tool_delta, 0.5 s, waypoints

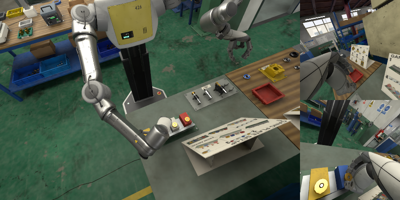R 1 776 302, -2 100 -1, 35 1 94, 21, tips 15 31 134, 26 69 135, 7 68 135, -11 47 60. L 390 521 563, 25 93 -28, -97 24 -7, 33, tips 15 -26 134, 26 -75 135, 7 -75 135, -11 -43 71. Base. Camera 880, -7 84 54, 100 9 0

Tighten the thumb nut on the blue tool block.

R500500501498499535502t500500499i500501500m500501500r500499500 L500499501500500500501t500500500i500500500r500500500 B500500500
